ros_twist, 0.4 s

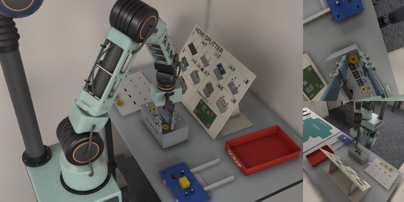R 385 161 963, 1 0 -100, -99 14 -1, 31. Base. Camera -137 -770 1970, 34 69 -64, 89 -45 0

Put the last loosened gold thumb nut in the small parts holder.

twist: {linear: {x: 0.002, y: 0.001, z: 0.000}, angular: {x: 0.03, y: 0.00, z: -2.25}}
gripper: {position: 0.031}
cmd_vel: {linear: {x: 0.000, y: 0.000}, angular: {z: 0.000}}
